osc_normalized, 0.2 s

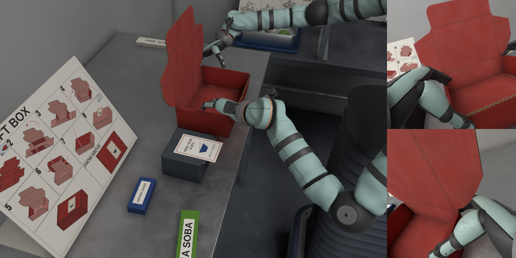R 631 -155 877, -27 87 -41, 94 14 -32, 81, tips 12 -10 103, 18 89 104, 3 90 106. L 534 75 884, 28 -55 -79, -95 -5 -31, 81, tips 13 10 103, 18 -88 105, 3 -90 105. Base. Camera 366 887 1556, 22 -71 -67, -96 -29 -1

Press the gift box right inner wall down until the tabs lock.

[0.000, 0.005, -0.010, 0.000, 0.000, 0.000, -1.00, 0.000, 0.000, 0.000, 0.000, 0.000, 0.000, 0.000, 0.000, 0.000, 0.000, 0.006, -0.008, 0.000, 0.000, 0.000, -1.00, 0.000, 0.000, 0.000, 0.000, 0.000, 0.000, 0.000, 0.000, 0.000, 0.000, 0.000, 0.000]
